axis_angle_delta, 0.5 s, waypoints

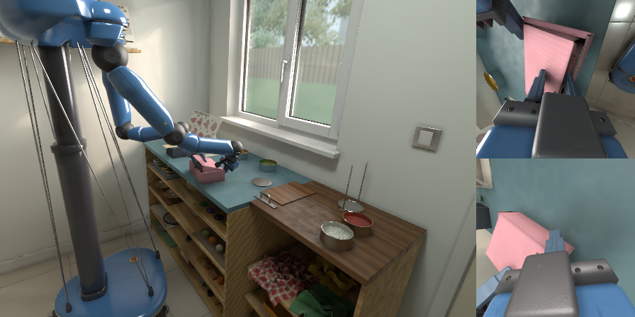R 605 -25 868, 5 62 -79, 51 -69 -51, 0. L 473 21 915, 47 3 -88, -88 -5 -47, 39. Base. Camera 92 -1262 1416, 40 85 -33, 91 -41 5

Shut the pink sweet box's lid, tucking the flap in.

right position: 0.4 -0.2 0.2; rotation: -0.07 0.24 0.97 1.1
left position: -1.7 0.1 -1.2; rotation: -0.08 1.00 0.02 14.9; gripper: 5.8
base: 0.0 0.0 0.0
